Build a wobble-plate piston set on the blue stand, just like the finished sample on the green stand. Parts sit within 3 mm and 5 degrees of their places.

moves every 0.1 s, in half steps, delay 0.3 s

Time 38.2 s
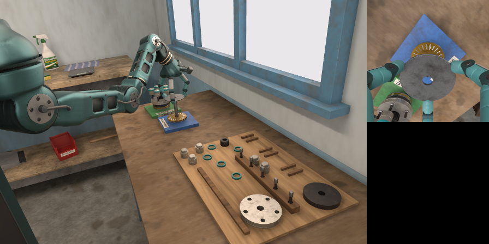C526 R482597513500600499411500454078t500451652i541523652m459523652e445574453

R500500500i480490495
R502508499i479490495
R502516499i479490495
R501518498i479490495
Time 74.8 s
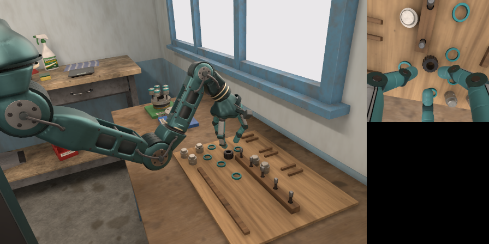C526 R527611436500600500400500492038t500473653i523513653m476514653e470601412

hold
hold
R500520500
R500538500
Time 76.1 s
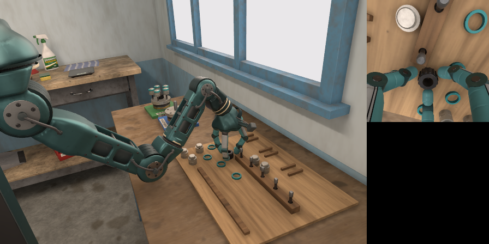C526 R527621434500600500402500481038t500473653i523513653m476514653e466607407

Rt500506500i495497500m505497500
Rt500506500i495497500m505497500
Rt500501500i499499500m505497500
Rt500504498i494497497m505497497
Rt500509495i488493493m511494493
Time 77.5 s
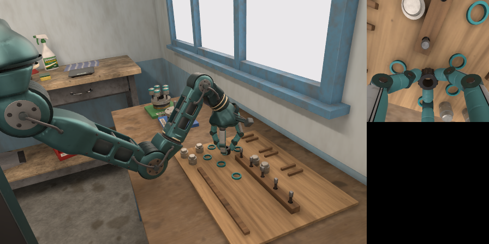C526 R525619438500600500402500478023t500480652i517510653m483510652e466606410

R449468584502490501500
R448466586500492500500
R450464586500492500500
R451464584499492502500
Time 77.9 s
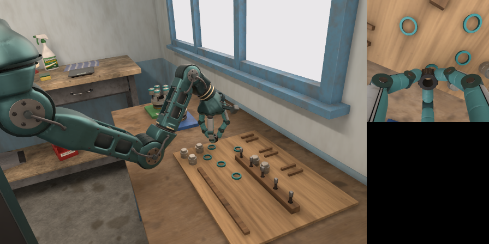C526 R516614454500600500404500470023t500481652i517510652m483510652e463603419

R449464584500494500500
R449464584502496501500
R449464584502496501500
R451464584500496500500
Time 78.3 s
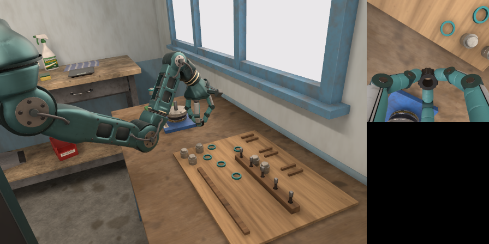C526 R505606473500600500407500464023t500481652i517510652m483510652e459596431

R451466584
R451466582
R453470577502498501500
R457478569
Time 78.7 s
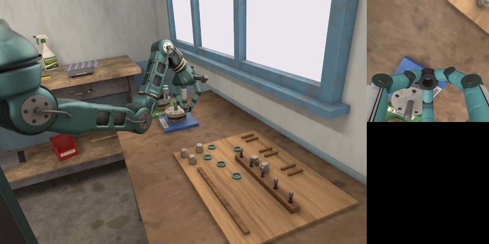C526 R494599491500600500408500461023t500481652i517510652m483510652e453586443

R470494552
R481506532
R492508514
hold
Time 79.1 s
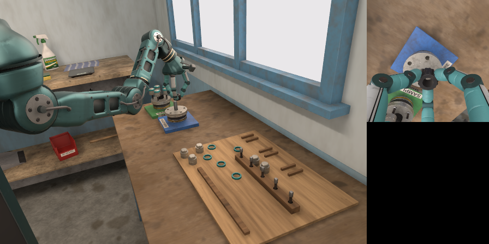C526 R485593509499600500408499460023t500481652i517510652m483510652e447573453

hold
hold
R502508499
R503516497
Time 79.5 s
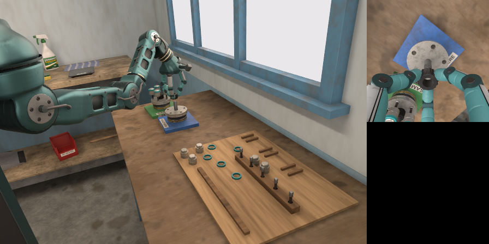C526 R482594513499600500408500461023t500481652i517510652m483510652e445571454

R503518497
R501518498
R500524500
R500530500
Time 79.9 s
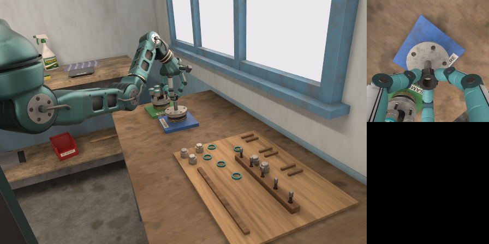C526 R483596513500600500408500460023t500481652i517510652m483510652e445572454

R500534500
R500534500
R500526500
R498516499
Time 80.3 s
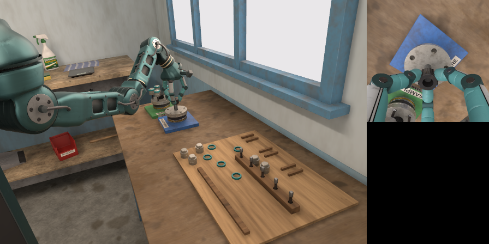C526 R483601513500600500408500460023t500481652i517510652m483510652e444575453

hold
R500500500
hold
hold
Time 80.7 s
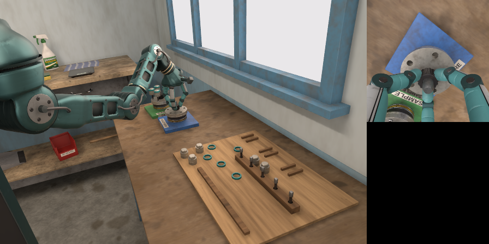C526 R483607513499600500408500460023t500481652i517510652m483510652e444579451

Rt500507497i491495496m508495496
Rt500501500i499500500m501500500
Rt500499500i501500500m499500500
Rt500498500i501501500m499501500
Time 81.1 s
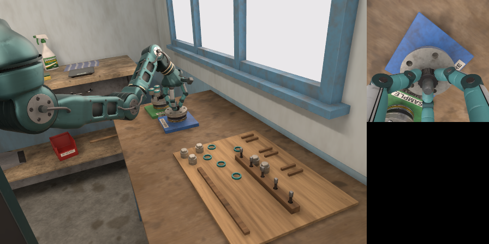C526 R483607513500600500408500460023t500481652i517510652m483510652e444579451

Rt500498499i501501499m499501499
Rt500497499i502501499m498501499
Rt500496500i504503500m496502500
Ri504502500
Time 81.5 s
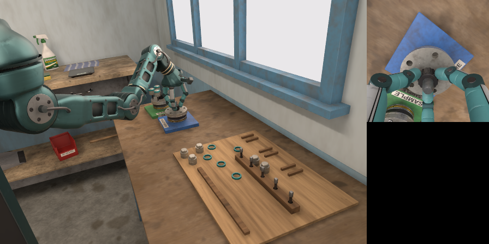C526 R483607513500600500408500460027t500478653i519511653m481511653e444579451

hold
Rt500499500
Rt500499500
hold
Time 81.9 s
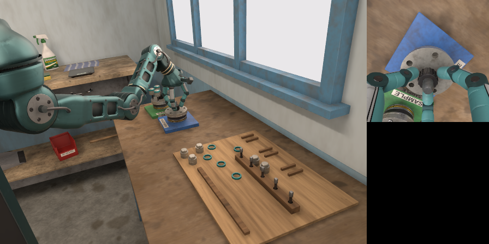C526 R483607513500600500408500460035t500474652i523513652m478513652e444579451

hold
R501478498t500505500i496498500m504498500
R503454497
R517438484501504498500i496498500m504498500
R534436465500508500500t500504500i496498500m504498500
R552452443500512500500t500502499i497498499m503499499
R566474429500516500500t500506498i492495497m508496497
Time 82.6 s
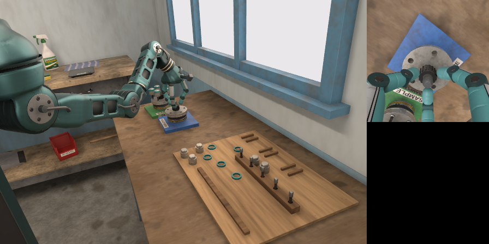C526 R483602513500600500408500460031t500477652i521512652m479512652e444576452

R571490419498518499500t500501500i499500500m501500500
R571496419498520501500t500504499i495497498m505497498
R567502416498520501500t500498502i502501502m498501502
R566504416500520500500t500502499i497498499m503498499
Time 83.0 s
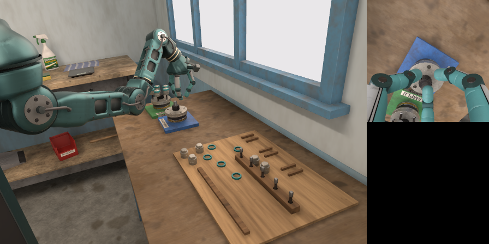C526 R493592501500600501405501469021t500481651i516509652m484509651e451575449

R564506413500520500500t500498501i502501502m497501502
R564506413500520500500i502501501m498501501
R561508411498520499500
R559510410498520499500
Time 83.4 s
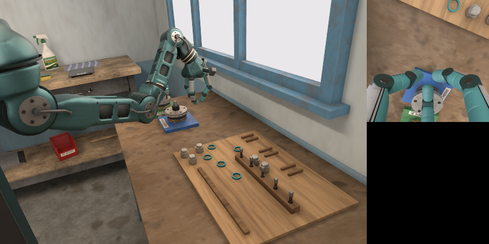C526 R508592483500600500401500483017t500482652i514508652m486508652e461579441

R557510409500520500500
R555512409500520500500
R553512408498520499500
R552512406498520499500
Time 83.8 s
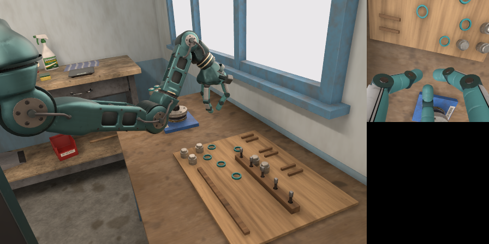C526 R521594463500600500400500499020t500482652i516509653m484509652e469583431

R550512406500522500500
R546512405500522500500
R544512404498522499500
R542514402498522499500
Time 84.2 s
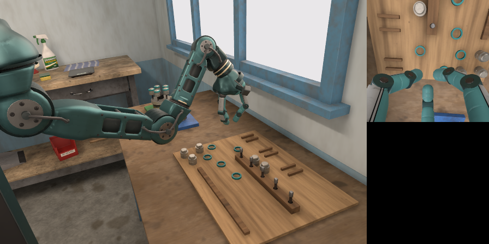C526 R532596443500600500401500514021t500482652i516509653m484509652e476586420

R541514401500520500500
R539514401500520500500
R537512400500522500500
R535512400498522499500
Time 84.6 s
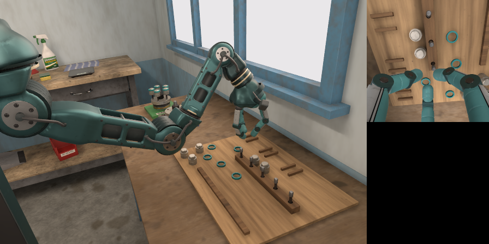C526 R541599421500600500405500530021t500481652i516509653m484509652e482588408

R533512399499520498500
R530510400501520498500
R527508406500518500500
R523506413498518499500
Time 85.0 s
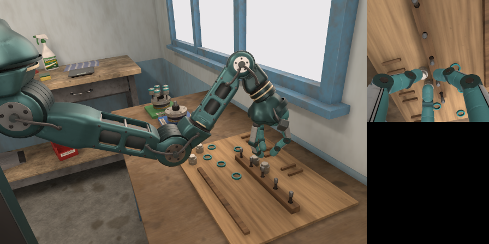C526 R549602399499600500411499545021t500481652i516509653m484509652e486588396

R514510438498514499500
R508512463500508500500
R505508483
hold
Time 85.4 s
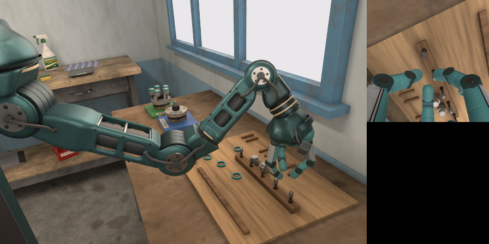C526 R554604379500600500418500557021t500481652i516509653m484509652e488587384

hold
hold
hold
R498518501
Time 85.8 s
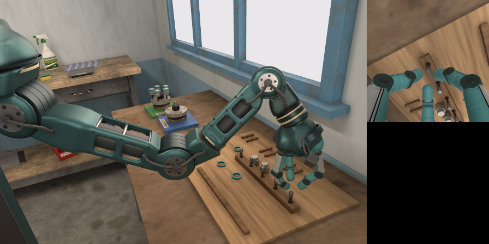C526 R556606373500600500420499560021t500481652i516509653m484509652e488587381

R498536501
R499542502
R501536502
R500522500
R500506500
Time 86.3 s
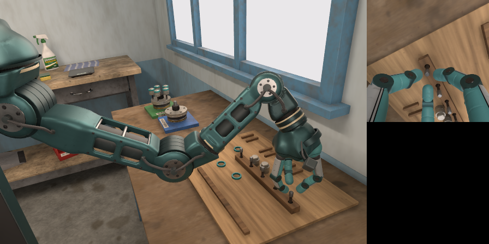C526 R555610373500600500420499560021t500481652i516509653m484509652e487590381

hold
hold
Rt500505500i495497500m504498500
hold
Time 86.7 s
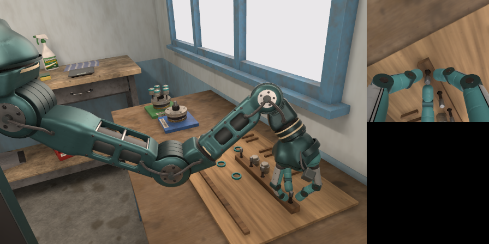C526 R555615374500600500420500560021t500481652i516509653m484509652e486592381

Rt500505500m504497500
Rt500505500i495497500m505497500
Rt500505500i495497500
Rt500505500i495497500m505497500
Rt500502498i496497497m504498497
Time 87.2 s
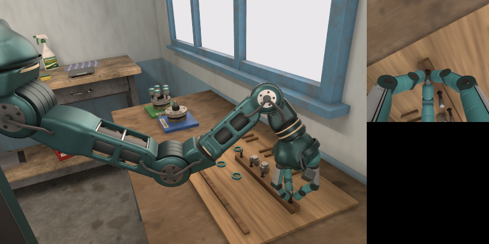C526 R555615374500600500420500560011t500487652i512507653m488507653e486592381

Rt500507495i489494492m511494493
R500502500t500513492i483490488m517490488
Rt500514493i482490488m517490489
R500494500t500513493i483490489
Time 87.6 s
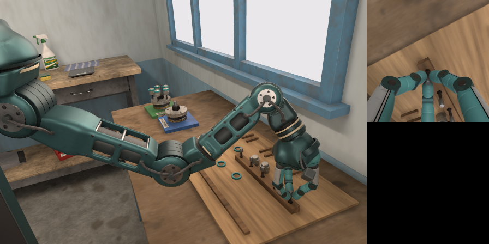C526 R555614374500600500420500560006t500489653i510506653m490506653e486592381

R500484500
R499472502
R499458504
R497450520500494500500
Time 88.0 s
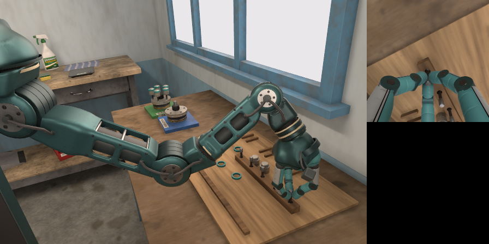C526 R555614374500600500420500560004t500490652i509505652m491505652e486592381

R491448543500488500500
R486452569500482500500
R481460586500476500500
R477466595500472500500
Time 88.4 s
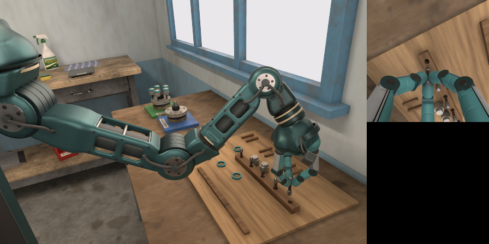C526 R555605377500600500418500558004t500490652i509505652m491505652e488588382

R475472597500472500500
R472476598500472500500
R469478601500472500500
R467480601500470500500
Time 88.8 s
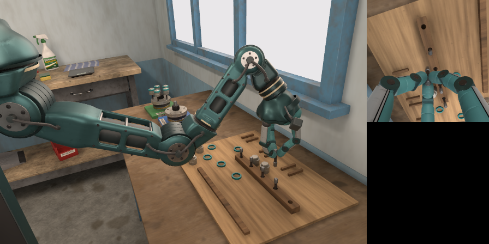C526 R551596395500600500409500542004t500490652i509505652m491505652e488585392

R465482600500470500500
R463484600502472501500
R462488598501472502500
R460490597499470502500
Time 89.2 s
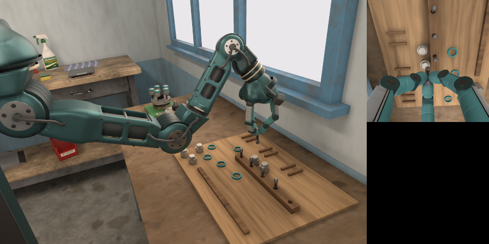C526 R545592417500600499402501521004t500490652i509505652m491505652e486583404

R458488597500470500500
R456490596502470501500
R452492595502472501500
R450492594500472500500
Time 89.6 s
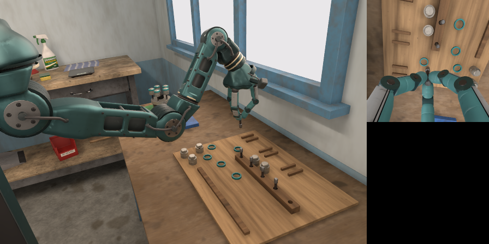C526 R536589439500600499400500499004t500490652i509505652m491505652e482581416

R450494594500472500500
R449496592502472501500
R446496589502472501500
R444496589502472501500
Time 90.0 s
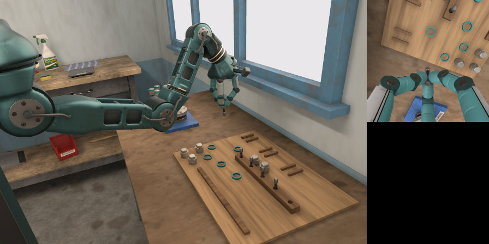C526 R526587460500600499403500477004t500490652i509505652m491505652e476579427

R441498590500472500500
R440502588500472500500
R438502587502472501500
R436504585502474499500
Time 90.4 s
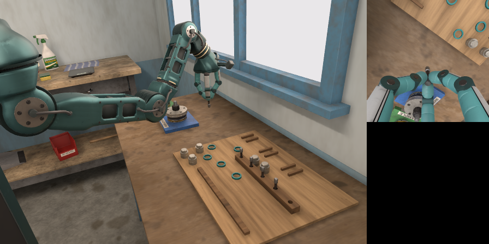C526 R515587480500600500410499457004t500490652i509505652m491505652e468575437

R434506584502474499500
R433510582502474501500
R434514580500474500500
R435520574500476500500
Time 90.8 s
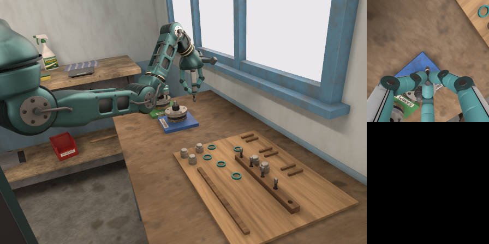C526 R502588500500600500420500439004t500490652i509505652m491505652e460572445

R440526565502480501500
R454534548502484501500
R474536528502490501500
R491530512
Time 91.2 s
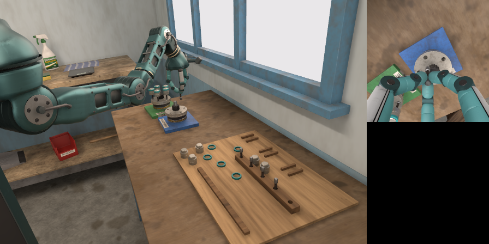C526 R488591517500600499433499426004t500490652i509505652m491505652e451567452

R497514503
hold
hold
hold
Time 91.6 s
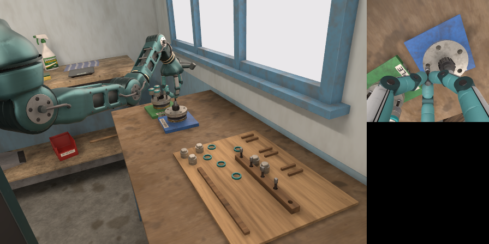C526 R483598522500600500438500422004t500490652i509505652m491505652e447568454

R501508498
R501514498
R501516498
R500516500
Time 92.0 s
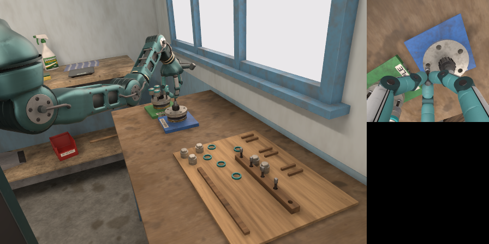C526 R482598522500600500438500422004t500490652i509505652m491505652e447568454

R500516500
R500516500
hold
hold
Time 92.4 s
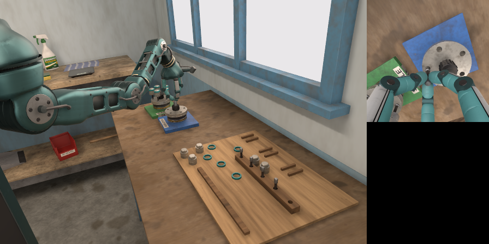C526 R482602522500600500438500422004t500490652i509505652m491505652e447570453

hold
R500500500500498500500t500509495i487492492m512492492
Rt500503499i495497498m504497498
Rt500499500i501500500m499500500
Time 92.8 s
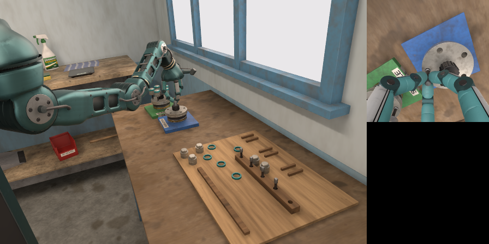C526 R482603522500600500438500422004t500490652i509505652m491505652e447572453

Rt500499500i501501500m499501500
R500500500t500498500i502501500m499501500
R500496500t500498500m498501500
R500486500t500494500i505503500m495503500
R501474496500502500500
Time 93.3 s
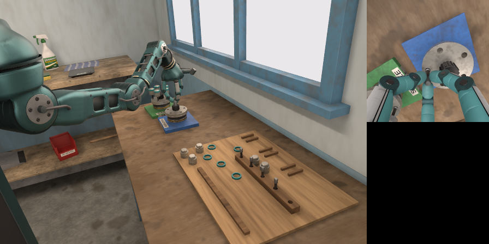C526 R482603522500600500439500421008t500488652i510506653m489506652e447571453

R510460478500506500500
R521452458500510500500
R536462433500516500500
R548476411500522500500
